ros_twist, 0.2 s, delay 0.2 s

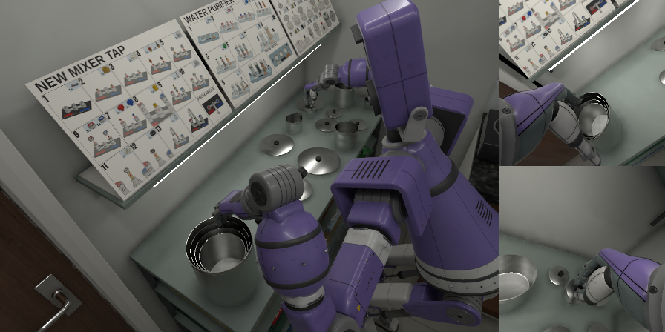R 608 -458 90, 7 -4 -100, 90 -42 8, 7, tips 15 36 124, 24 57 125, 6 57 126, -10 43 56. L 304 408 301, 0 0 -100, -100 0 0, 96, tips 15 12 123, 21 -106 124, 4 -106 125, -13 -107 122. Base. Camera -6 701 847, 52 -55 -65, -79 -60 -11

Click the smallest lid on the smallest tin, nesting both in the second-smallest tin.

right_twist: {linear: {x: -0.186, y: -0.155, z: 0.034}, angular: {x: -0.01, y: -0.01, z: -0.16}}
right_gripper: {position: 0.000}
right_thumb: {thumb_x: 0.000, thumb_y: 0.000, thumb_z: 0.000}
right_index: {index_x: 0.000, index_y: 0.000, index_z: 0.000}
right_middle: {middle_x: 0.000, middle_y: 0.000, middle_z: 0.000}
right_ring: {ring_x: 0.000, ring_y: 0.000, ring_z: 0.000}
left_twist: {linear: {x: 0.000, y: 0.000, z: 0.000}, angular: {x: 0.00, y: 0.00, z: 0.00}}
left_gripper: {position: 0.096}
left_thumb: {thumb_x: 0.000, thumb_y: 0.000, thumb_z: 0.000}
left_index: {index_x: 0.000, index_y: 0.000, index_z: 0.000}
left_middle: {middle_x: 0.000, middle_y: 0.000, middle_z: 0.000}
left_ring: {ring_x: 0.000, ring_y: 0.000, ring_z: 0.000}
cmd_vel: {linear: {x: 0.000, y: 0.000}, angular: {z: 0.00}}
